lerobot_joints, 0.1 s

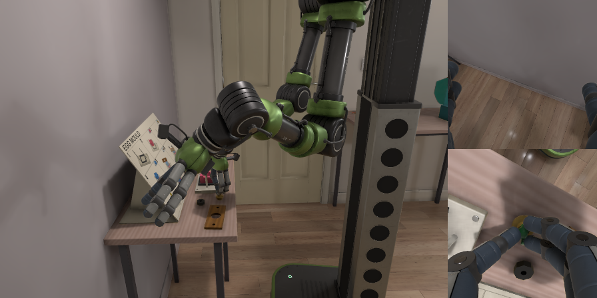R joints -50 15 69 -39 -92 -80, 434 88 840, 0 0 -100, -65 76 0, 2, tips 0 -10 145, 12 10 147, -12 8 146. L joints 56 5 114 42 -92 50, 456 611 1085, 56 56 -61, 48 -82 -30, 126, tips 0 75 145, 12 -74 147, -12 -74 147. Torso joints 743. Camera 243 1057 1362, 16 -92 -35, -99 -16 -4
{"right_j1.pos": -49.5, "right_j2.pos": 15.5, "right_j3.pos": 69.1, "right_j4.pos": -39.2, "right_j5.pos": -91.5, "right_j6.pos": -79.6, "right_grip.pos": 1, "right_thumb_x.pos": 0.0, "right_thumb_y.pos": -9.9, "right_thumb_z.pos": 145.1, "right_index_x.pos": 11.5, "right_index_y.pos": 9.8, "right_index_z.pos": 146.9, "right_middle_x.pos": -11.5, "right_middle_y.pos": 8.3, "right_middle_z.pos": 146.1, "left_j1.pos": 56.3, "left_j2.pos": 4.6, "left_j3.pos": 113.9, "left_j4.pos": 42.2, "left_j5.pos": -91.7, "left_j6.pos": 50.2, "left_grip.pos": 100, "left_thumb_x.pos": 0.0, "left_thumb_y.pos": 75.2, "left_thumb_z.pos": 145.4, "left_index_x.pos": 11.5, "left_index_y.pos": -74.1, "left_index_z.pos": 146.5, "left_middle_x.pos": -11.5, "left_middle_y.pos": -74.1, "left_middle_z.pos": 146.5, "t1.pos": 743.0}

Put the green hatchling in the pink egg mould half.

{"right_j1.pos": -49.5, "right_j2.pos": 15.4, "right_j3.pos": 69.7, "right_j4.pos": -39.2, "right_j5.pos": -91.8, "right_j6.pos": -80.0, "right_grip.pos": 0, "right_thumb_x.pos": 0.0, "right_thumb_y.pos": -2.1, "right_thumb_z.pos": 142.0, "right_index_x.pos": 11.5, "right_index_y.pos": 2.2, "right_index_z.pos": 144.2, "right_middle_x.pos": -11.5, "right_middle_y.pos": 3.7, "right_middle_z.pos": 144.2, "left_j1.pos": 56.2, "left_j2.pos": 4.6, "left_j3.pos": 113.9, "left_j4.pos": 42.2, "left_j5.pos": -91.7, "left_j6.pos": 50.2, "left_grip.pos": 100, "left_thumb_x.pos": 0.0, "left_thumb_y.pos": 75.2, "left_thumb_z.pos": 145.4, "left_index_x.pos": 11.5, "left_index_y.pos": -74.1, "left_index_z.pos": 146.5, "left_middle_x.pos": -11.5, "left_middle_y.pos": -74.1, "left_middle_z.pos": 146.5, "t1.pos": 743.0}
